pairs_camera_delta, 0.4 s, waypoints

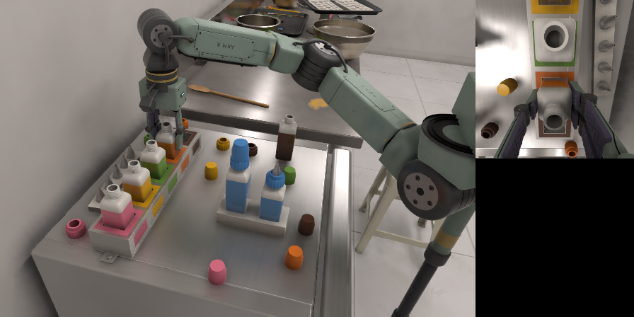R -161 -42 818, -4 81 59, -97 -18 18, 41. Base. Camera 538, 5 -81 -58

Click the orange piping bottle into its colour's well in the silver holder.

position x=-1 y=+16 z=+12 grip=-11 | base forward=+0 left=+0 turn_left=+0.0
